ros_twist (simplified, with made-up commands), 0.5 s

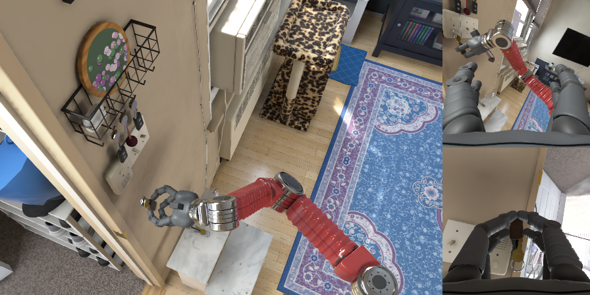R 675 -201 1163, 81 1 -58, -19 95 -25, 0, tips 18 -5 146, 18 9 146, -18 20 146, -18 -20 146. L 348 -49 1269, 39 -92 -7, -87 -39 29, 126, tips 18 74 147, 18 -74 147, -18 -74 147, -18 74 147. Camera 375 86 2138, 19 -47 -86, -92 -38 1

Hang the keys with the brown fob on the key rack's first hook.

right_twist: {linear: {x: 0.027, y: 0.009, z: 0.111}, angular: {x: 0.46, y: -0.07, z: -0.33}}
right_gripper: {position: 0.000}
right_thumb: {thumb_x: 0.000, thumb_y: 0.000, thumb_z: 0.000}
right_index: {index_x: 0.000, index_y: -0.003, index_z: 0.000}
right_middle: {middle_x: 0.000, middle_y: 0.000, middle_z: 0.000}
right_ring: {ring_x: 0.000, ring_y: 0.000, ring_z: 0.000}
left_twist: {linear: {x: 0.000, y: 0.000, z: 0.000}, angular: {x: 0.00, y: 0.00, z: 0.00}}
left_gripper: {position: 0.126}
left_thumb: {thumb_x: 0.000, thumb_y: 0.000, thumb_z: 0.000}
left_index: {index_x: 0.000, index_y: 0.000, index_z: 0.000}
left_middle: {middle_x: 0.000, middle_y: 0.000, middle_z: 0.000}
left_ring: {ring_x: 0.000, ring_y: 0.000, ring_z: 0.000}
